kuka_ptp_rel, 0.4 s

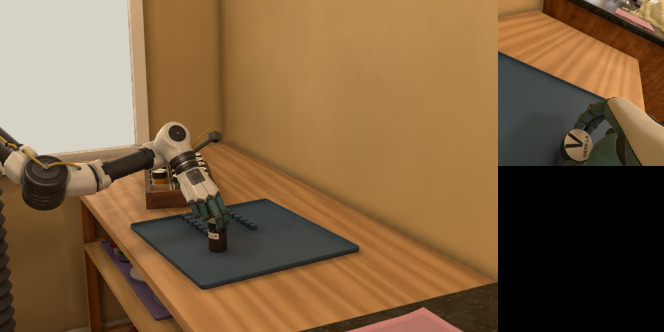R joints 17 58 84 17 -93 106, 420 -684 76, 25 -9 -96, -34 -94 0, 40, tips 15 21 124, 24 76 125, 6 76 125, -10 41 66, -22 40 59. Torso joints 252. Base. Camera -638 -1834 637, 69 68 -26, 70 -72 -1

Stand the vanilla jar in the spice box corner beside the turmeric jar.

PTP_REL {A1 -0.25, A2 1.58, A3 1.41, A4 1.68, A5 -0.90, A6 0.04}
GRIP(23.0)
SET_thumb({thumb_x 2.0, thumb_y 18.2, thumb_z -8.2})
SET_index({index_x -1.3, index_y -12.5, index_z -3.2})
SET_middle({middle_x 0.0, middle_y -11.4, middle_z -4.2})
SET_ring({ring_x 0.0, ring_y 0.0, ring_z -2.7})
SET_little({little_x 0.8, little_y 1.1, little_z -2.4})
